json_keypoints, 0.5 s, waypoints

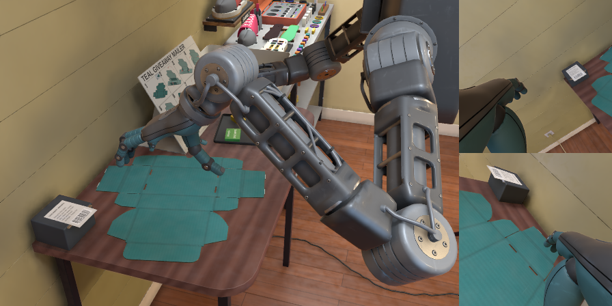R 631 -91 930, 3 2 -100, 86 51 3, 96, tips 15 -36 107, 21 130 107, 4 130 108, -13 131 105. L 379 473 1270, 0 0 -100, -100 0 0, 96, tips 15 36 106, 21 -130 107, 4 -130 108, -13 -130 105. Base. Camera 71 1099 1741, 26 -80 -54, -95 -30 -2
{"right": {"points": [627.8, -93.0, 1049.7, 581.4, -120.4, 927.8, 681.0, -61.0, 931.7], "thumb": [15.1, -36.4, 106.6], "index": [21.1, 129.8, 107.0], "middle": [3.8, 130.1, 108.4], "ring": [-12.7, 130.8, 104.7]}, "left": {"points": [378.7, 472.9, 1390.4, 320.7, 473.2, 1270.4, 436.7, 473.1, 1270.4], "thumb": [15.0, 36.2, 105.8], "index": [21.2, -130.0, 107.2], "middle": [3.9, -129.9, 108.1], "ring": [-12.7, -130.4, 104.5]}, "base": [0.0, 0.0, 0.000]}

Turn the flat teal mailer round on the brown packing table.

{"right": {"points": [634.2, -96.0, 1038.4, 588.0, -123.5, 916.5, 687.5, -64.1, 920.5], "thumb": [14.7, -36.7, 106.3], "index": [21.0, 129.7, 107.3], "middle": [3.9, 130.2, 108.5], "ring": [-12.6, 130.9, 104.7]}, "left": {"points": [406.8, 380.3, 1315.2, 349.6, 381.3, 1194.8, 465.6, 379.4, 1195.6], "thumb": [14.8, 36.5, 106.1], "index": [21.1, -129.5, 107.5], "middle": [3.9, -129.6, 108.2], "ring": [-12.6, -129.7, 105.0]}}
